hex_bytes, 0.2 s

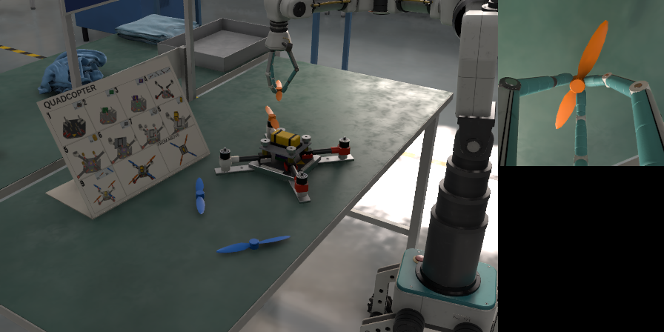R 92 752 1879, 0 100 0, -99 -1 14, 16, tips 0 -20 199, 10 5 199, -10 6 199. Base. Camera 817, 0 49 87, 100 0 0

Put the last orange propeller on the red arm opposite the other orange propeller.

9A168F63480A7ED76FFF780080D7F38007F380080D800800800800800
